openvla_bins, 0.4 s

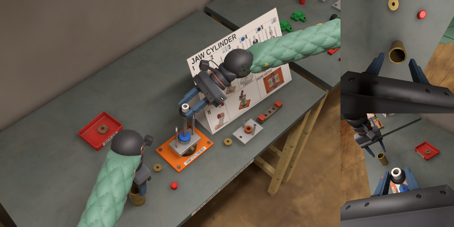R 49 -16 1246, -74 64 21, -44 -70 56, 37. L -107 211 1217, 2 61 79, 68 58 -46, 62. Base. Camera 2060, -2 -61 -79

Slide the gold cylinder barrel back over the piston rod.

128 133 134 128 128 128 64 128 128 128 128 128 128 144 128 128 128
